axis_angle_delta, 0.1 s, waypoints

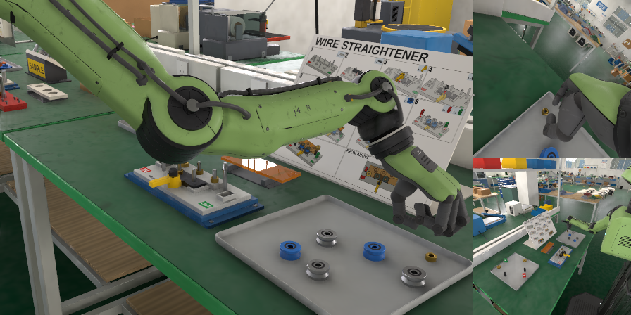R 518 -564 44, 0 0 -100, 21 -98 0, 10, tips 17 29 106, 17 65 108, 7 44 74, -10 40 66. Base. Camera -164 -856 423, 66 67 -35, 71 -70 1

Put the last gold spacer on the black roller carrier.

position: 0.0 0.0 0.1; rotation: -0.93 -0.34 -0.15 0.3; gripper: 1.0; thumb: 0.0 -0.1 0.0; index: 0.0 0.0 0.0; middle: 0.0 -0.1 -0.1; ring: 0.0 0.0 0.0
base: 0.1 0.0 0.0
